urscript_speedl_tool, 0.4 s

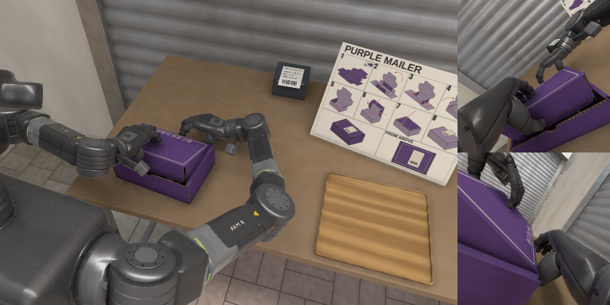R -109 823 799, -54 83 11, -73 -53 42, 50, tips 15 14 124, 21 79 125, 4 80 126, -13 80 122, -28 82 110. L -208 753 691, 14 93 33, -37 36 -86, 57, tips 15 -11 124, 21 -83 125, 4 -84 125, -13 -80 121, -28 -80 109. Base. Camera 1651, 0 74 68, 100 -1 0

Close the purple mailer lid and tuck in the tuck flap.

speedl(in_tool([0.000, 0.000, 0.000, 0.00, 0.00, 0.00]), a=5) # right
rq_move(122) # right
set_thumb([0.000, 0.000, 0.000]) # right
set_index([0.000, 0.000, 0.000]) # right
set_middle([0.000, 0.000, 0.000]) # right
set_ring([0.000, 0.000, 0.000]) # right
set_little([0.000, 0.000, 0.000]) # right
speedl(in_tool([0.003, 0.006, -0.002, 0.00, 0.00, 0.00]), a=5) # left
rq_move(142) # left
set_thumb([-0.001, 0.011, 0.000]) # left
set_index([0.000, 0.000, 0.000]) # left
set_middle([0.000, -0.001, 0.000]) # left
set_ring([0.000, 0.000, 0.000]) # left
set_little([0.000, 0.000, 0.000]) # left
set_base([0.000, 0.000, 0.000])
